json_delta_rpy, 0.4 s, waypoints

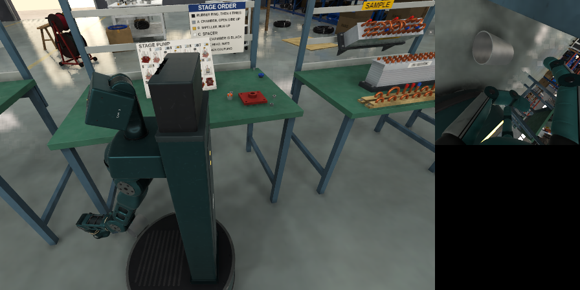R 403 -213 193, -38 -67 -64, -32 -56 77, 107, tips 0 29 113, 68 39 153, -68 39 153. Base. Camera -215 501 1328, 2 -79 -62, -100 -1 -3

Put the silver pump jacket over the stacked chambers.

{"arm": {"position": {"x": -0.2, "y": 0.1, "z": -96.8}, "thumb": {"thumb_x": 0.0, "thumb_y": -0.5, "thumb_z": -9.0}, "index": {"index_x": 0.0, "index_y": 0.1, "index_z": -0.7}, "middle": {"middle_x": 0.0, "middle_y": -0.3, "middle_z": 0.1}}, "base": {"forward": 0.1, "left": 0.0, "turn_left": 0.0}}
